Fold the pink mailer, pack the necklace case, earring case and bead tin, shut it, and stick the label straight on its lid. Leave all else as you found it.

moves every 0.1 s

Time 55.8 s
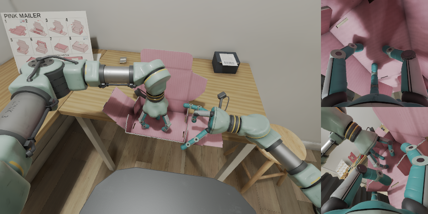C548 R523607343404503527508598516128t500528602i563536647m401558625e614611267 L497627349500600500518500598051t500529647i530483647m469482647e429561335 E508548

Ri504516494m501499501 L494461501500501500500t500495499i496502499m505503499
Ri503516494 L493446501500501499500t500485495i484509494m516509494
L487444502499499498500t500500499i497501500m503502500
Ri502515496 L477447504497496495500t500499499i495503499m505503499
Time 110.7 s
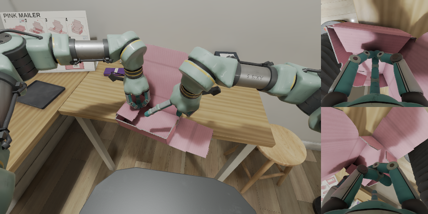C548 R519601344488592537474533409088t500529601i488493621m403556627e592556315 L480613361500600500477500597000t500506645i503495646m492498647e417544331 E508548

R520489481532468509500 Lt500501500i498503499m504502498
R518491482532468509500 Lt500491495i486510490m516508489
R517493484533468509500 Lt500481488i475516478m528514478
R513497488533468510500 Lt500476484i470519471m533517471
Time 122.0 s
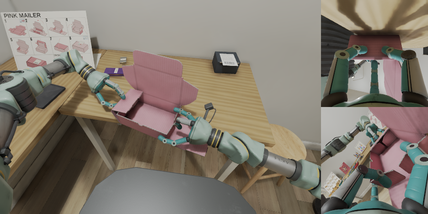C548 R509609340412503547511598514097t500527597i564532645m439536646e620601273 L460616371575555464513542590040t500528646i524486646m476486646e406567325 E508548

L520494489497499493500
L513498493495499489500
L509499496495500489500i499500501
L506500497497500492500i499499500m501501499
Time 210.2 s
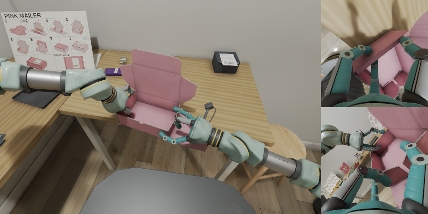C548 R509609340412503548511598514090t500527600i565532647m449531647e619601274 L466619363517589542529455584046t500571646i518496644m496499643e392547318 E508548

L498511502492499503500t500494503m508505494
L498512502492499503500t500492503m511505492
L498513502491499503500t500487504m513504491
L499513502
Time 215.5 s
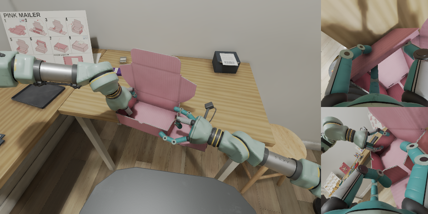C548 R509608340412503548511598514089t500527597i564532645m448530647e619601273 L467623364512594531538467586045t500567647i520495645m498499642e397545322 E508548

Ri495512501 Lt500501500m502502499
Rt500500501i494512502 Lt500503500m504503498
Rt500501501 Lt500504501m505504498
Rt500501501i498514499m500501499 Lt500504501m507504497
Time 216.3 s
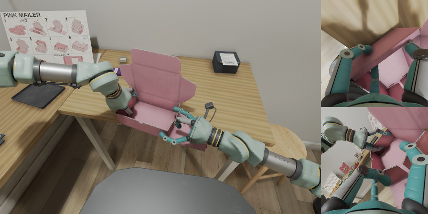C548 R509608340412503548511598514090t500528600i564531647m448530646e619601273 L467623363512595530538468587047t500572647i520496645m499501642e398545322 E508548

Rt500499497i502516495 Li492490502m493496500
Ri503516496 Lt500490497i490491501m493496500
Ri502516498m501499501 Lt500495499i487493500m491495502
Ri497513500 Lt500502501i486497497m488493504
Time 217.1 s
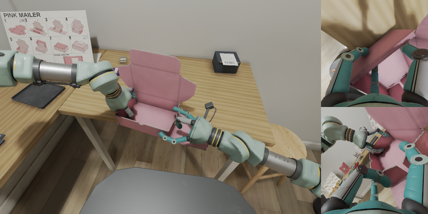C548 R510609340412503547511598514089t500527598i563531648m447529648e620601273 L467622363512595530538468586055t500562647i517486649m481490646e398545322 E508548

Rt500501501i497514498m504501498
Rt500501502i500515496m503503498
Ri499515495m502503497
hold
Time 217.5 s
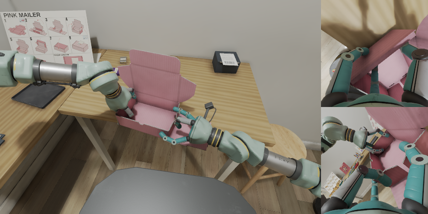C548 R509609340412503547511598514089t500528600i563531647m449531646e620601273 L467622363512595530538468586055t500562648i517486649m481490647e398545322 E508548

L501500500
hold
hold
L500498500502500498500
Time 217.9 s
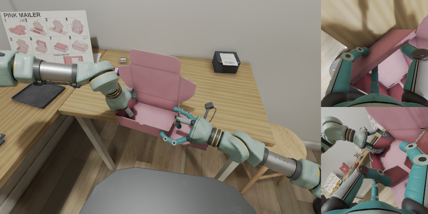C548 R509608340412503548511598514090t500528600i563531646m449532644e620601273 L467622363512595530538468586055t500562648i517486649m481490647e398545322 E508548

R501504499t500499498i499508501m500496503 L498495499505501498500
Ri496511501m503492504 L497493499507501497500e490499493
Rt500499499i495512501m503492504 L497491499508501497500
R500502498i499514499m504494503 L496491500508501496500
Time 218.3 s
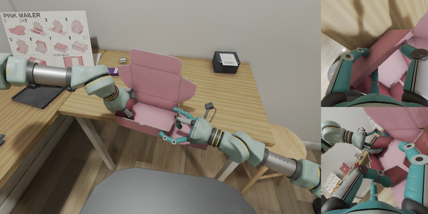C548 R510609340412503548511598514087t500527598i563530648m448525648e619601273 L466621363515592537540460583052t500560648i515486648m481490647e395545319 E508548

Rt500500501i502516498m504499502 L496491500507501496500
R499501498i504517496m504505499 L497491500507501497500
L498490500506500497500
L499491499505499497500
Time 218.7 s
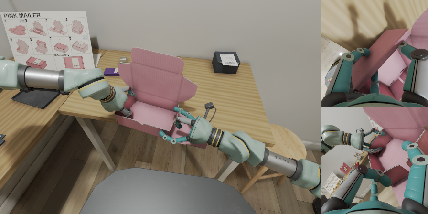C548 R509608340412503547511598514090t500527599i567535647m451528648e620601273 L466619363518589542541454579052t500560648i514487648m481490647e392545317 E508548

L498492499504498497500
L498494500503496497500t500509498i503505498
R501504499 L499495500501494496500t500517496i505508497
Rt500499498i494501501m497501499 L499497500500492496500t500523494i506510497
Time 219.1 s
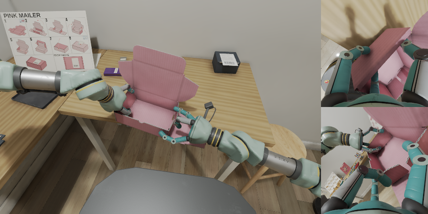C548 R509608340412503547511599514091t500527599i568535646m451530648e619601273 L466617363519587545538451578058t500568647i519491647m481490647e390546316 E508548

R502504498497501501500i490502500m494501498 L498498500499492496500t500520494i501508497
R501503498t500500499i489506500m492501497 Lt500508498i498501500m502501500
Ri491510499m497500499 Lt500490503i494494501
Ri498514498m501500500 Lt500474506i491490502m504501499
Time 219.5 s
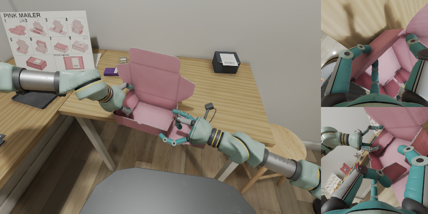C548 R509609340412503548510599513087t500527597i556533647m445530645e619602272 L465617363519587546531450581067t500581643i521495646m480491647e389547315 E508548

Rt500500501i504515498m503500502 Lt500480504i489491501m505501498
Rt500500501i508513497m503500501 L501499499t500492501i487492500m505500498
Rt500501502i511512496 Lt500502500i486497498m505500498
Ri514510495 Li488504495
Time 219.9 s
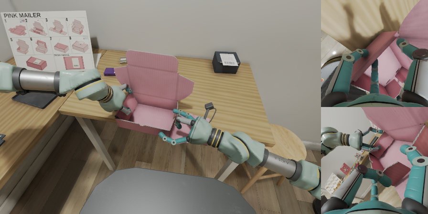C548 R509609340412503548510599513090t500527599i561538646m448530647e619602273 L465617363519587546531450581055t500564647i513483649m482491647e390547315 E508548

Rt500501502i514508495
Ri512507495
Ri506505497
Rt500499498i498504500
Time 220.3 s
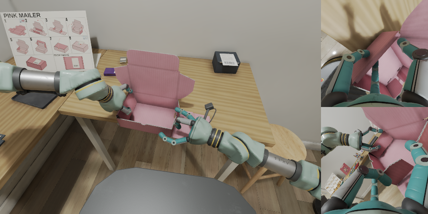C548 R509609340412503548510599512096t500528601i571538644m448530646e619602272 L465617363519587546531450581054t500565647i511485647m482492646e390547315 E508548

Rt500499497i493503502
L500499499500499499500
L500498497500494498500
Ri498503500 L500498496500488497500
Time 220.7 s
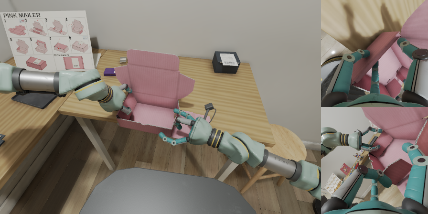C548 R509609340412503548510599512092t500527598i565538646m448530646e619602272 L465617363519586547527450582053t500565647i511485647m482492646e389547315 E508548

Ri497503500 L499498495499483496500
Rt500500501i497503501 L499498495498481496500
Ri497503501 L499498496497481496500
Rt500500502i497503501 L500498497496482496500e509499507
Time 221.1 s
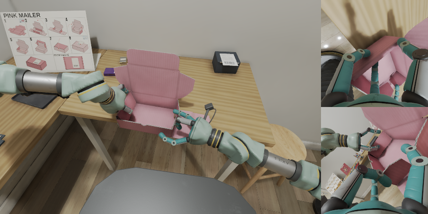C548 R509609340412503548510599511090t500527599i561538648m448530646e619602272 L464617362513587548506451587053t500565647i512487647m481490646e391548316 E508548

Rt500501502i497503500 L500499499494483495500
Ri497503500 L500499500492484495500
Ri497503500 L499499501491484495500
R500499499t500499497 L500499501491485495500t500500499i508505498m500502500
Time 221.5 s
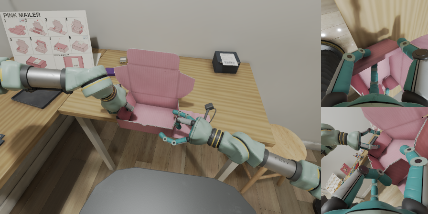C548 R510609340412504548510599511089t500528601i558539648m448530646e619602272 L464617362510590543489458590053t500565647i512488647m482489646e393548318 E508548

L500499501492487495500i513506499m499504501
L500499500494490496500i513506498m499505500
L499499500497494498500i506501500m501505500
Li496497500m503503499
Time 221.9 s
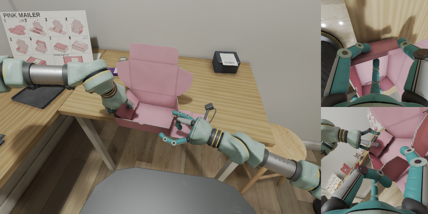C548 R510609340412504548510599511089t500527597i557541648m448530646e619602272 L464617362509593537474466591059t500565646i525495646m480494647e393548318 E508548

Li493496501m505499499
Rt500500501 Li487493501m506496498
Li486493501m507494497
Rt500500501 Li486493500m508494497
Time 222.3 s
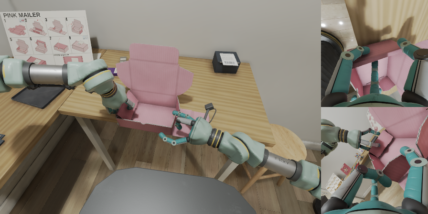C548 R510609340412503548510599511089t500527598i557541648m448530646e619602272 L464617362509593537474466591057t500565646i518489649m480489647e393548318 E508548

Rt500501501 Li484495497m509496496
Rt500501502 Li485498494m510499496
Rt500501502 Li489499495m512504496
Rt500500502
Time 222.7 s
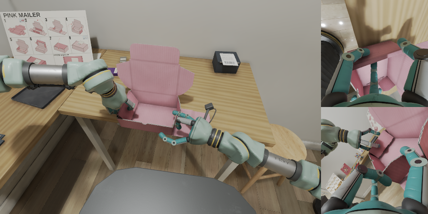C548 R510609340412503548510599511090t500528601i557541648m448530646e619602272 L464617362509593537474466591057t500565646i515487648m479486647e393548318 E508548

Rt500500502
Lt500496501i499505499m500502500
L500500500497499501500t500483500
L500500501493499502500t500482500
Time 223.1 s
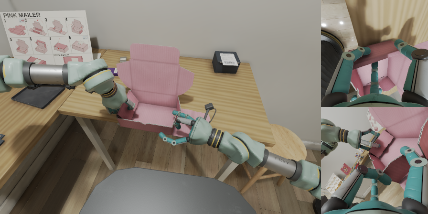C548 R510609340412503548510599511090t500528602i557541648m448530646e619602272 L464617362508593535474468591049t500554647i516491648m478488647e393548318 E508548

Rt500500498 L500500502489499502500t500486500
L500500502488499503500t500488500
L500500503488499503500t500488500
L500500503488499503500t500487500
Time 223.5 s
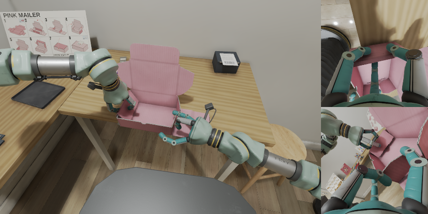C548 R510609340412503548510599511090t500528600i557541648m448530646e619602272 L464617362505597523474479594040t500540647i516492648m478488647e397547321 E508548

Rt500500501 L500500503488499503500t500487500
L500500502488499503500t500490500i497501499
Rt500500502 L500500502488499503500t500498498i490505496m508504497
L500500502489499503500t500496500i505496499m502500500
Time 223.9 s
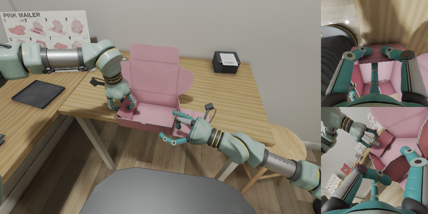C548 R509609340412503548510599511090t500528602i557541648m448530646e619602272 L464617363502600509473492596030t500527646i515493647m478488647e402545324 E508548

L500500501492499502500i506494499
L500499500495499502500i507493499
Rt500500498 L500499499497499501500t500498500i505495500
Li501499500
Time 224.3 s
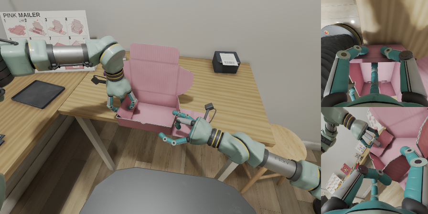C548 R509609340412503548510599511090t500528601i557541648m448530646e619602272 L464617363500600500472500596035t500525647i523486646m478488647e405545326 E508548

Lt500498499i499501500m502500499
Li498502500
Lm503501499
Rt500500501
hold
Rt500500502
Rt500500501 Lt500498499
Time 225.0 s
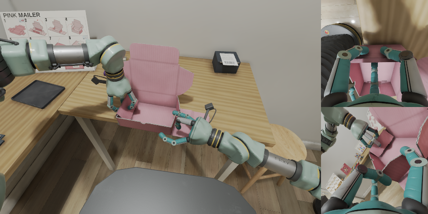C548 R509609340412503548510599511090t500528602i557541648m448530646e619602272 L464618363500600500472500596033t500524647i521488646m479488647e405545326 E508548

hold
Rt500500498 L500500501
L501501503t500498500m504502500
L502502505
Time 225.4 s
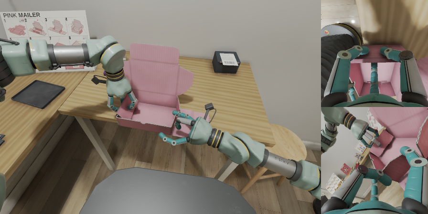C548 R510609340412503548510599511090t500528601i557541648m448530646e619602272 L464618364500600500472500596032t500523646i521488646m479487647e406545326 E508548

L502502506
Rt500500501 L502503506
L502504506m502503499
Rt500500502 L502504506
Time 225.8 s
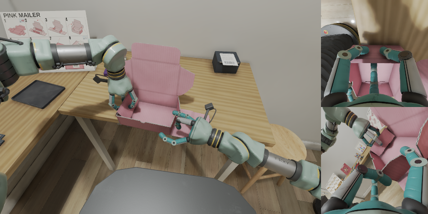C548 R510609340412503548510599511090t500528601i557541648m448530646e619602272 L464618366500600500472500596031t500523647i521489646m481487647e407545327 E508548

L502504507
L502503505i499499500m501504499
Li498499500
Rt500500498 Lt500500499
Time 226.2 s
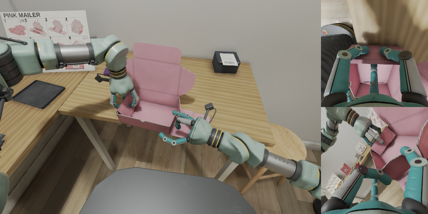C548 R510609340412503548510599511090t500528602i557541648m448530646e619602272 L465619368500600500472500596031t500523646i522489647m480487646e409546328 E508548

Lt500500499i497498501m501504500
Lt500501500i497498500
Ri507499498m495502500 Li497498500m500505499
Ri506497498m494503500
Rt500500501i505496499m485508497
Rm484510495 Li496498499
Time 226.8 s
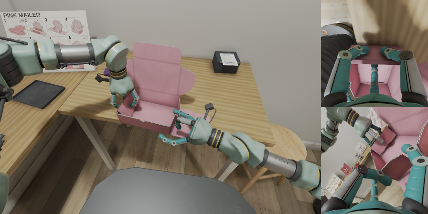C548 R509609340412503548510599511097t500528601i562538647m441534646e619602272 L465619368500600500472500596032t500524646i521489647m479488646e409546328 E508548

Rm484510494
Rt500499498m484509493 Lm502504500
Rt500499497m487507493 Lt500499501i496497500
Rm489506495
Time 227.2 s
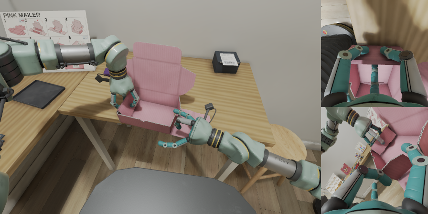C548 R509609340412503548510599511112t500528600i563537647m421546638e619602272 L465619368500600500472500596032t500524647i521489647m479488647e409546328 E508548

Rm492505496 Li496497499m503504499
Rm494504497
Rm494504496
Rt500500501m494503496 Lt500500499i496497499
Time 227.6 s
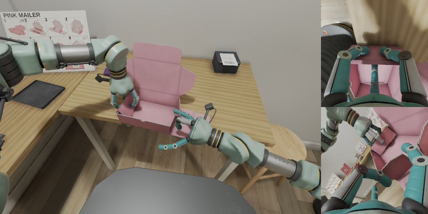C548 R510609340412503548510599511119t500527599i563537647m412551634e619602272 L465619368500600500472500596032t500523647i521489647m479488647e409546328 E508548

Rm494503496 Lm503503499
Rt500501502m495503496
Rt500501502m495503496 Lm504503499
R501492498t500501503 Li495497499
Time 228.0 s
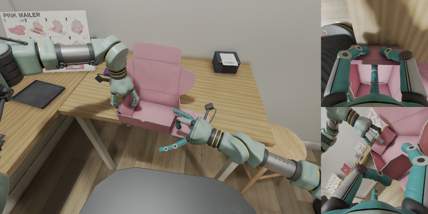C548 R510609340412503548510599511126t500528601i563537647m404556628e619602272 L465619368500600500472500596032t500524647i521489647m479488647e409546328 E508548

R502483497
R503477500500497500500t500500501
R504479504501494500500
R505485511502491500500
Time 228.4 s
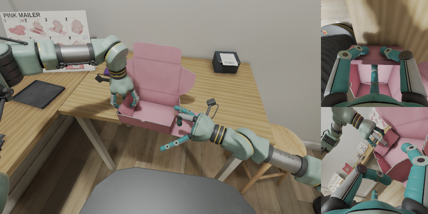C548 R510603340411503545509599511127t500529603i563537647m402557627e622596275 L465619368500600500472500596032t500524647i521488647m479488647e409546328 E508548

R507494516502489499500
R509498518502487499500 Li495497499
R510501520502485498500
R511502521503483498500 Lt500499499
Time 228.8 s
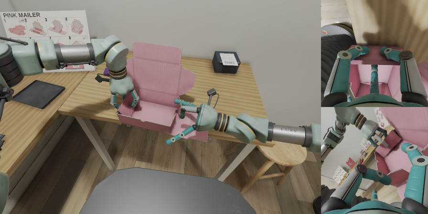C548 R512602345406502535508599515127t500529603i563537647m402557627e622572291 L465619368500600500472500596032t500524647i521488647m479488647e409546328 E508548

R508505517502485498500
R505507509501490498500 Lm504503498
R501510501 Lt500499500
R499510497501499499500 L500500499i494497499
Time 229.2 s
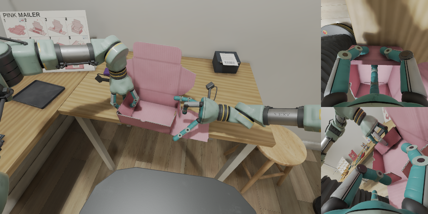C548 R515605350402504519508598518127t500529603i563537647m402557627e617564298 L465619368500600500472500596032t500523646i521488647m479488646e409546328 E508548

R496509495502503500500 Lm505504499
R493508495502507500500
R490507495502511500500i499500500 Lt500500501
R489507496501514500500i497502500
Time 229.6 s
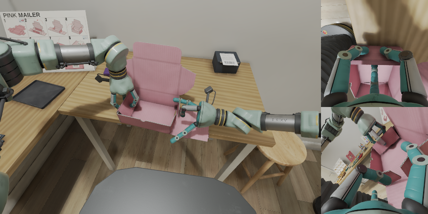C548 R514607349403504524509598520127t500529603i565534647m402557627e617569296 L465619368500600500472500596032t500523646i520488647m479488647e409546328 E508548

R490504496497512501500i494506500
R493501497492507503500i491509500
R496499498491503503500
R498499500493501503500i494512499
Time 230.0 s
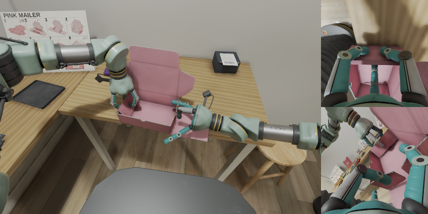C548 R510608349406503535509598516123t500529603i559534647m402557627e619576293 L465619368500600500472500596031t500523647i520488647m479489647e409546328 E508548

R499501500i500514498 Lt500500499
Ri505515497
Ri509514496
Ri512514494
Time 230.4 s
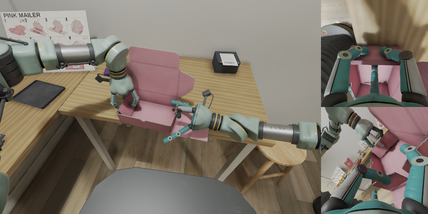C548 R510607349406503535508599515125t500528603i560537648m402557627e618576293 L465619368500600500472500596031t500524646i520488647m480489647e409546328 E508548

Ri513512494m509495509 Lm505503498
Ri508507496m514492513
Ri501502499m514492513 Li495497499
Ri496502499m511494508
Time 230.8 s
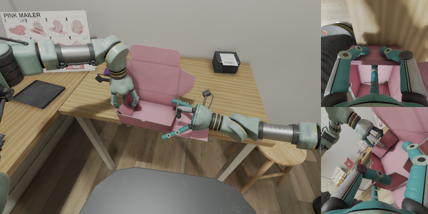C548 R510607349406503535508599515119t500529603i566535646m414550638e619576293 L465619368500600500472500596031t500524646i520488647m480489647e409546328 E508548

Ri493505499
Ri492509499
Rt500499498i496512499m504497502 Li495498499
Rt500499497i500515498m505497502
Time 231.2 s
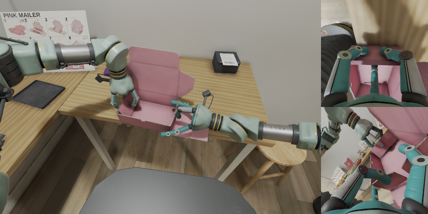C548 R510608349406503535508599514109t500528603i558533647m420546642e618576293 L465619368500600500472500596031t500523646i520488647m480488647e409546328 E508548

Ri503515497m505497502 Lm504502498
Ri504515497m505497502
Ri506513497m506497502 Lt500500501
Ri507512497m506497502
Rt500500501i509511496m505497501 Li496498499
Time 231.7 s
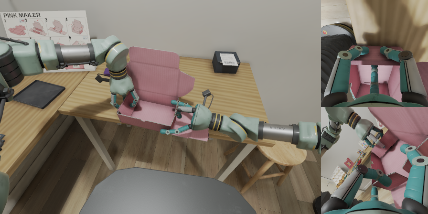C548 R510607349406503535508599515104t500527600i561537647m430541646e619576293 L465619368500600500472500596031t500524647i520488646m479488646e409546328 E508548

Rt500501500i510510496m502498501
Rt500499497i510510495m504497500 Lt500500499
Rt500499497i508510495m503498500
Ri504511495 Li496498500
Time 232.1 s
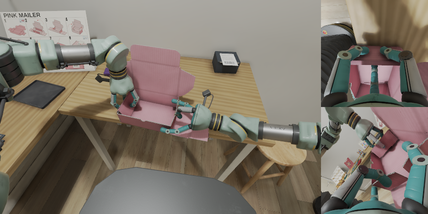C548 R510607349406503535508599515103t500527598i567536646m435537647e619576293 L465619368500600500472500596031t500524647i520488646m480488646e409546328 E508548

Ri500511495
Ri496512496
Ri495512498
Ri496513500 Lm505502499
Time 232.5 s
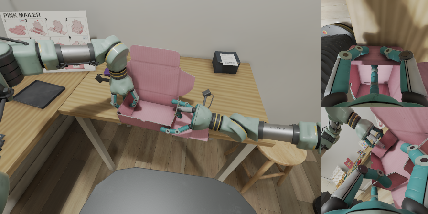C548 R510607349406503535508599515099t500527597i562535645m435537647e619576293 L465619368500600500472500596032t500524646i520488647m480488646e409546328 E508548

Rt500500501i494511501
Ri495509501
Rt500501502i498508501 Li496498499
Ri502508500
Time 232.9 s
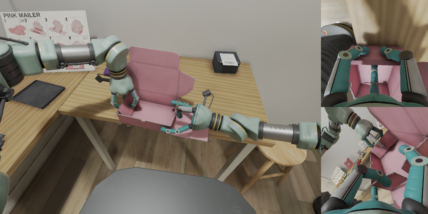C548 R510607349406503535508599515097t500527599i558536648m435537646e618576293 L465619368500600500472500596032t500524646i520488647m480488647e409546328 E508548

Rt500501502i507509498
Rt500500501i510510495
Rt500499498i508508495
Rt500499497i505506495 L500501501500500498500
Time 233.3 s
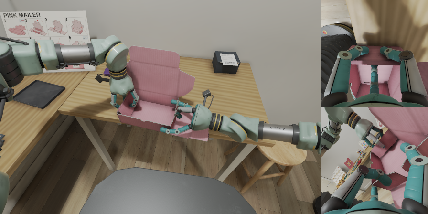C548 R510607349406503535508599514100t500527600i563535648m435537646e619576293 L465619368500600500472500596032t500524646i520488647m480488647e409546328 E508548

Ri503508495 L500502503499501496500m504502499
Ri502510495 L499503505498502493500
Ri502513496 L499504507498502492500
Ri502515498 L499505508498502492500m503504499
